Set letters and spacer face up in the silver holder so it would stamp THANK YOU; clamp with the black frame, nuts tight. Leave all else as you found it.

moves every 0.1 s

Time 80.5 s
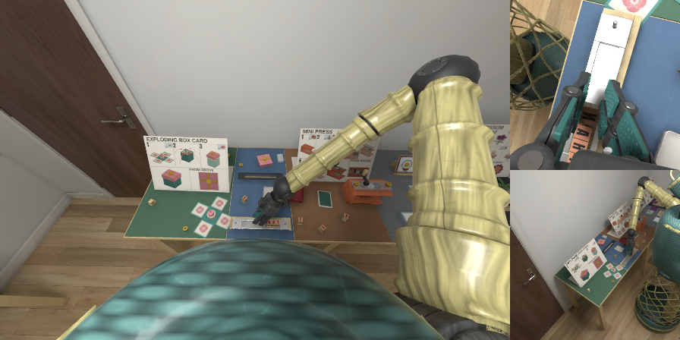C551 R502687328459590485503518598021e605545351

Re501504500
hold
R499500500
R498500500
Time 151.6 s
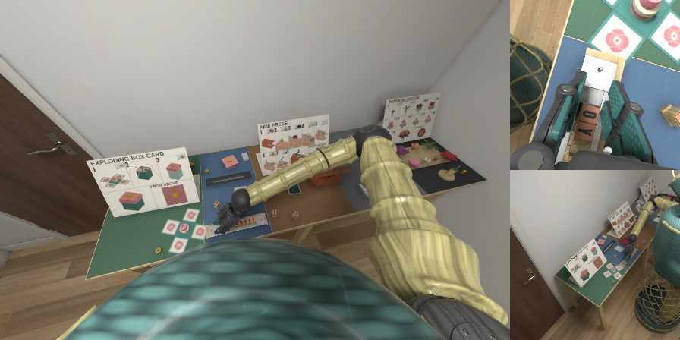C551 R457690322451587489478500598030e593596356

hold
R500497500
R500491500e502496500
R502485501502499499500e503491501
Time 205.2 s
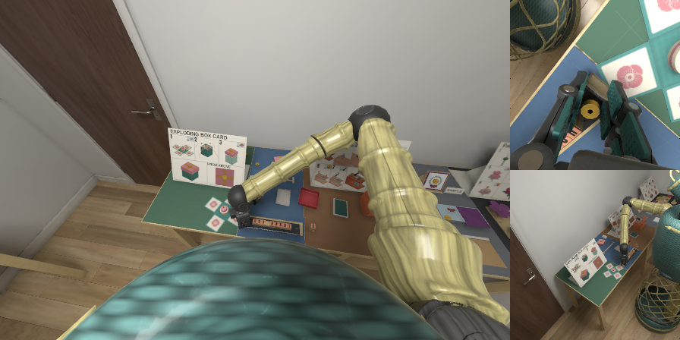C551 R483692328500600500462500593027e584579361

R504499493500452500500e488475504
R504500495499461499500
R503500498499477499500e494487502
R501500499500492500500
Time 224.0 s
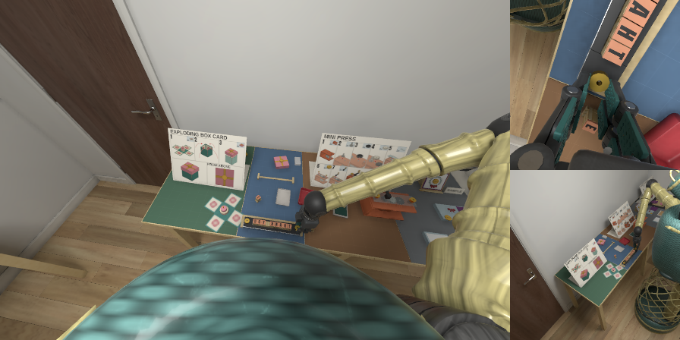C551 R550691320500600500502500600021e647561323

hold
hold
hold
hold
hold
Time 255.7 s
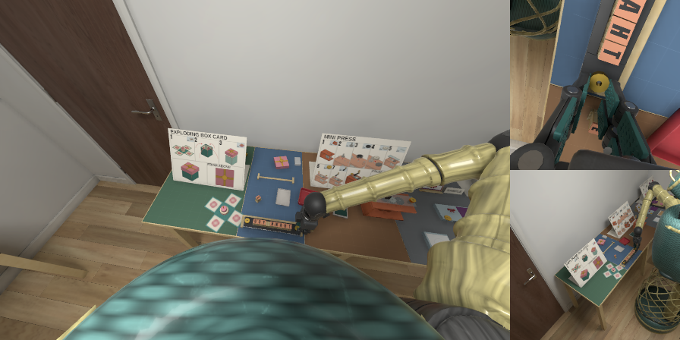C551 R550692319500600500524500597021e652569318

R496500491500553500500e512527485
R495500493499550500500e509524488
R494500494499545500500e507521491
R495500496500536500500e505516493
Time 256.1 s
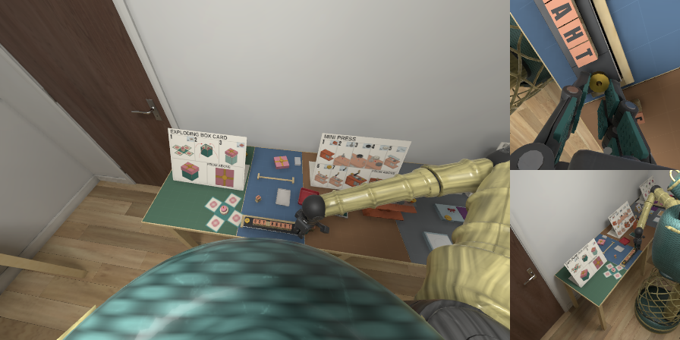C551 R549691316500600500582499557021e655578313

R497500498500520501500
hold
hold
R502500501500483500510
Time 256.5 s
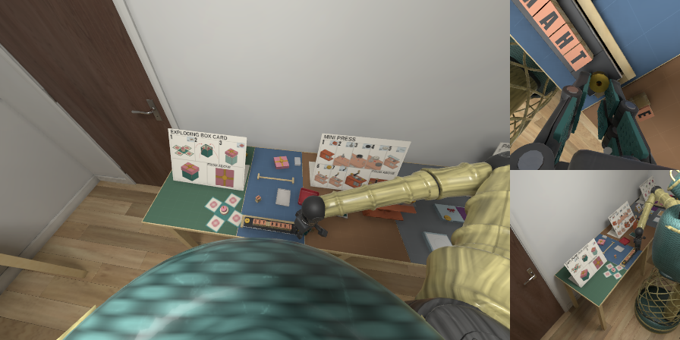C551 R548692316500600500586500551022e656581312

R504500503500466500506e496485506
R504500505500456500500e496480508
R504500507500451500500e492478512
R503499508500448500500
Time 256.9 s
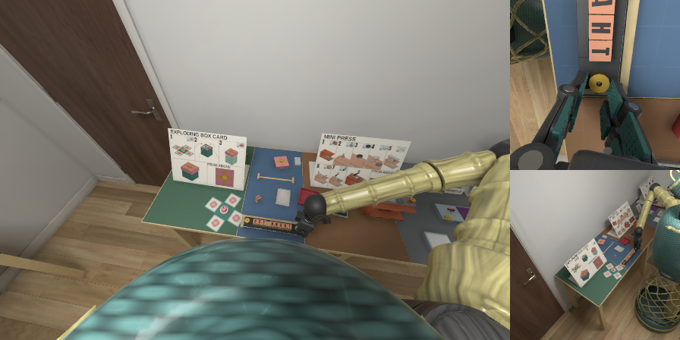C551 R550692319499600500534500594028e654573315

R501499509500447499500e484472519
R499499509500446499500e482473520
R498499508500447500500e477472521
R497499507500452500500e475471522
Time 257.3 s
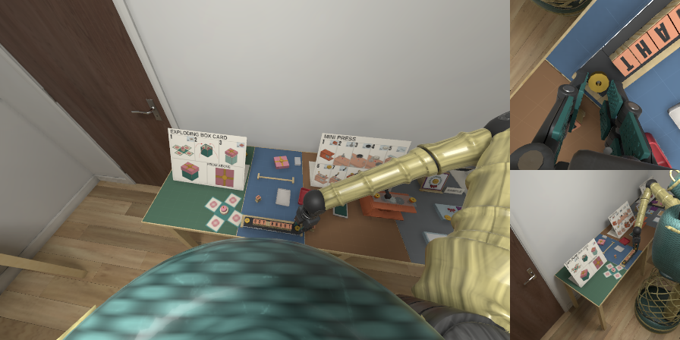C551 R550692322499600500456499590028e646561324

R497500506500461499489e477479519
R499500501500491499500e495495505
R502499497500522500500
R503500493500542501500e524523480
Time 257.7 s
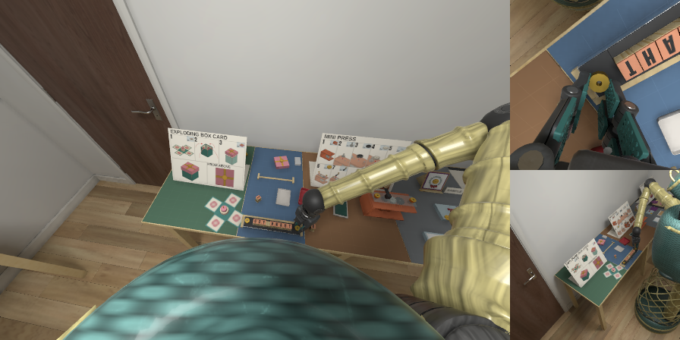C551 R550692323500600500457500590022e643558326

R503500491500551500500e525531477
R501500490499554500494e522532477
R499500490500554500500e519528480
R497500491500553500500
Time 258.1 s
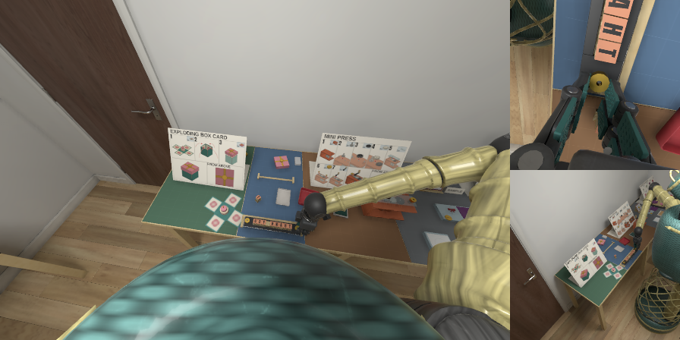C551 R550691319500600501535499594021e653570317

R495500492499552500500e511527486
R494500493499548501500
R494500495500540501510
R497500498500513500506
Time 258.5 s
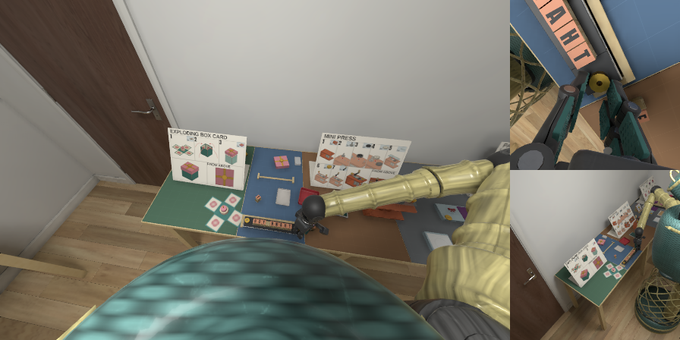C551 R548691316500600500584500555031e656580312

R502500502500481500500e499492502
R504500505500460501500
R504500506500451501500e494477509
R504499508500448500500
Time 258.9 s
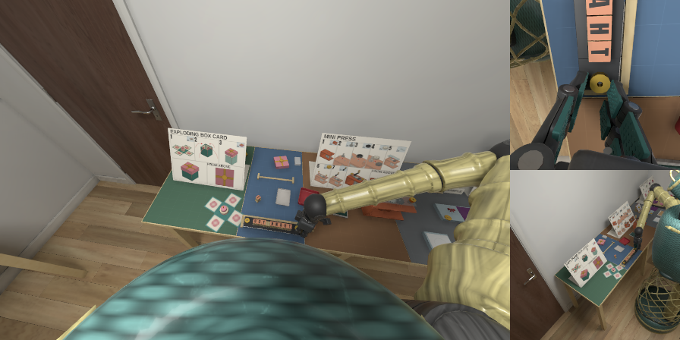C551 R550692318499600500537500593028e654574315

R502499509500447499500e486473517
R500499509500447499500e483473519
R498500509500447500500e477472522
R497499508500450500500e476471522
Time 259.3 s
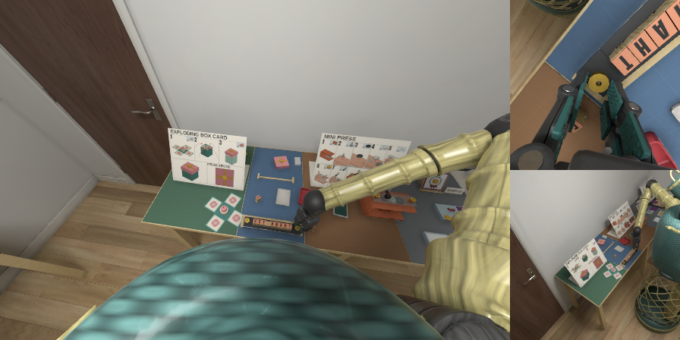C551 R550692322499600500459500591028e646562323

R496499506500458499489e477477520
R498499502500484499500
R501500498500516500500
R503500493500539501500
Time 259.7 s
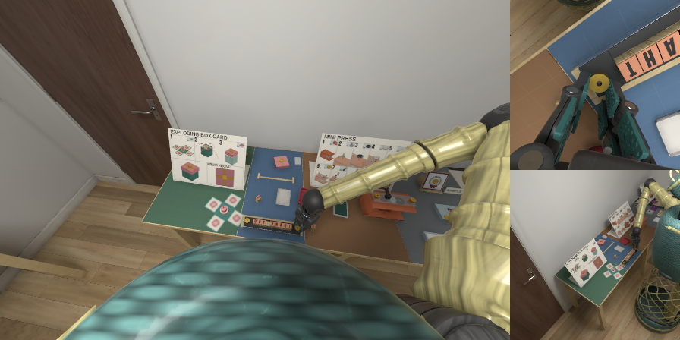C551 R550692323500600500454500589022e643558326

R503500491500550500500e525528478
R501500491500554500494e523532477
R499500491500554500500e520530479
R497500491500553500500
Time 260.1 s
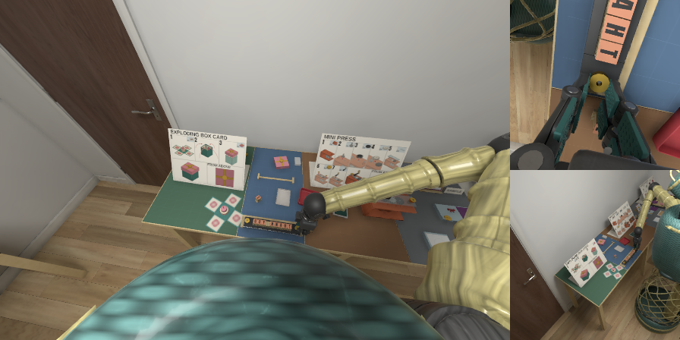C551 R550692319500600500532499595021e652571317

R496500491500552500500e512527485
R495500493500548501500
R494500495499543501510
R497500497499520501506
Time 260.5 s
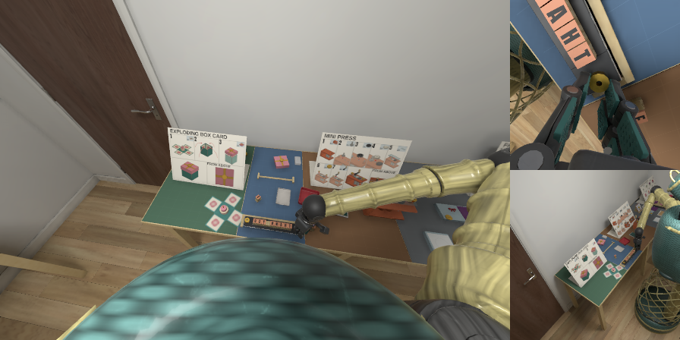C551 R548691316500600500583500555025e656579312

R501500501500488500500e500496500
R503500504500465500500
R504500506500454500500
R504500507500454500500e493480510
